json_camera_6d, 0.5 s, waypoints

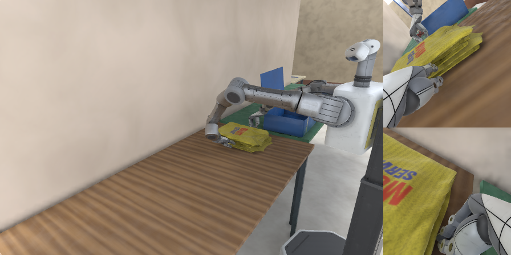R 466 13 1874, 1 98 20, -73 -13 67, 0, tips 17 43 133, 25 53 135, 7 53 135, -11 55 131. L 212 168 1591, 9 89 44, -60 40 -69, 39, tips 31 -105 101, 29 -155 104, 5 -166 110, -19 -157 106. Base. Camera 741, -2 -93 -36
{"right": {"position": [0.466, 0.013, 1.874], "rotation": [-0.682, 0.149, -0.716, -0.731, -0.131, 0.670], "gripper": 0.000, "thumb": [0.017, 0.043, 0.133], "index": [0.025, 0.053, 0.135], "middle": [0.007, 0.053, 0.135], "ring": [-0.011, 0.055, 0.131]}, "left": {"position": [0.212, 0.168, 1.591], "rotation": [0.791, 0.205, -0.576, -0.605, 0.401, -0.688], "gripper": 0.039, "thumb": [0.031, -0.105, 0.101], "index": [0.029, -0.155, 0.104], "middle": [0.005, -0.166, 0.110], "ring": [-0.019, -0.157, 0.106]}, "base": [0.000, 0.000, 0.000]}

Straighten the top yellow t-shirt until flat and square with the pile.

{"right": {"position": [0.472, 0.015, 1.867], "rotation": [-0.682, 0.148, -0.716, -0.731, -0.131, 0.669], "gripper": 0.000, "thumb": [0.018, 0.046, 0.132], "index": [0.025, 0.055, 0.136], "middle": [0.006, 0.053, 0.134], "ring": [-0.011, 0.055, 0.131]}, "left": {"position": [0.218, 0.169, 1.588], "rotation": [0.792, 0.201, -0.576, -0.602, 0.409, -0.685], "gripper": 0.040, "thumb": [0.030, -0.105, 0.101], "index": [0.029, -0.155, 0.104], "middle": [0.005, -0.168, 0.106], "ring": [-0.019, -0.156, 0.105]}, "base": [0.000, 0.000, 0.000]}
